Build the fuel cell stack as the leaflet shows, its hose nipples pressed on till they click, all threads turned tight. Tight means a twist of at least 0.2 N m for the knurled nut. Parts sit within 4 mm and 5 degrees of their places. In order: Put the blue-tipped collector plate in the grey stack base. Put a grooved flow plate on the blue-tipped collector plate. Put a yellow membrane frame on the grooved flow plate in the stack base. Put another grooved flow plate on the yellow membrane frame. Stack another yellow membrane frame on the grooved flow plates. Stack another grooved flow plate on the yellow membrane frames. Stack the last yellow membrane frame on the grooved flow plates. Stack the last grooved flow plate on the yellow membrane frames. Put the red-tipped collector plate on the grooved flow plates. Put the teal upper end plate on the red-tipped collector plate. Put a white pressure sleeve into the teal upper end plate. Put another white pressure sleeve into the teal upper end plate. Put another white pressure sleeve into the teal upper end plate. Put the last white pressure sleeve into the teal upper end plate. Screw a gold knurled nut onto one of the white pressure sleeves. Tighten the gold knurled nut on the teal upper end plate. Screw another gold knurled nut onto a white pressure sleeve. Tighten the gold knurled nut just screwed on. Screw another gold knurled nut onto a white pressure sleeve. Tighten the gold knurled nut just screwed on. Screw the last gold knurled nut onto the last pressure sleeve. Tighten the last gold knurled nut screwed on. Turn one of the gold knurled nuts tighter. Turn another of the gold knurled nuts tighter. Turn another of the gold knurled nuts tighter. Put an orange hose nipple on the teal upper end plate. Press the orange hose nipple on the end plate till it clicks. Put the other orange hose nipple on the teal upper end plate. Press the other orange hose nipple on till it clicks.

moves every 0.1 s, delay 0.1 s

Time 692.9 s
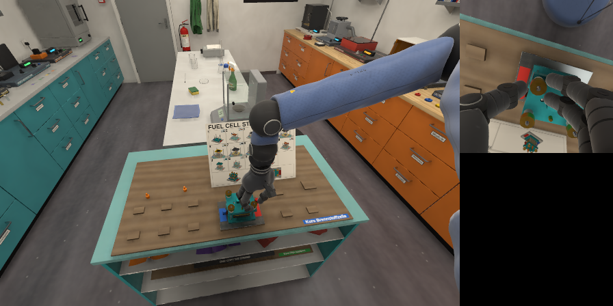C542 R524650350500600500411500454024t500476677i515523678m485522678e622523359 E496542

R498499499500450499500e499496500
R498499499500451500500
R498499499501451500500e502497498
R499499499501451499500
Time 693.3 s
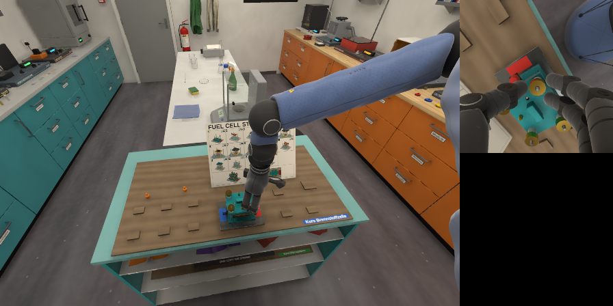C542 R523650350500600500464499407024t500476677i515523678m485522678e622521359 E496542

R498498499500450499500e499496500
R498499499500450500500
R498499499500451500500e502497498
R499499498500451499500
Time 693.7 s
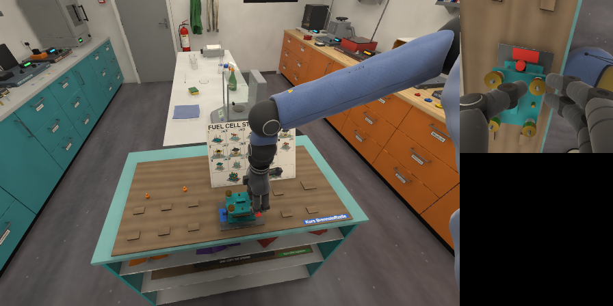C542 R523650351500600500536500407024t500476677i515523678m485522678e621520359 E496542

R499498498500451499500
R499499498500451500500e501497498
R499499498500450500500
R499498499501450500500
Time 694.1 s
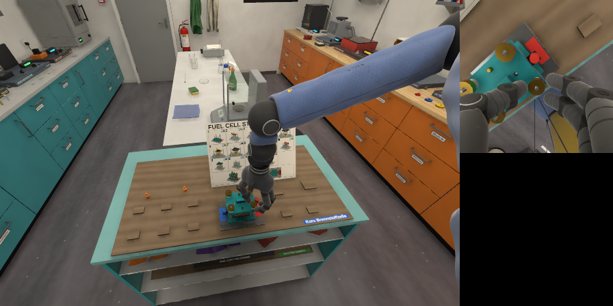C542 R523650350500600499589500453024t500476677i515523678m485522678e619517359 E496542

R498499498500451500500e500497499
R499499498500451499500
R499499498500450499500
R499499498500450499500e501497499
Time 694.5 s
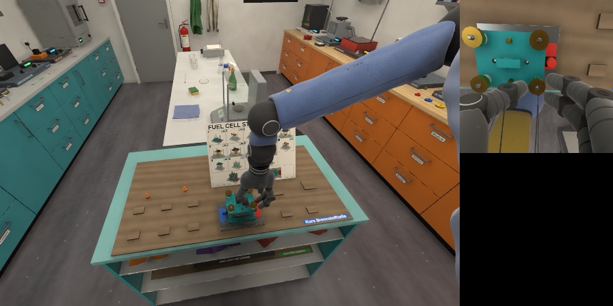C542 R523650350500600500597500524024t500476677i515523678m485522678e618515359 E496542

R500499499500451500500
R500498499500451500500e502495497
R500499499500452500500
R499501499500455500500
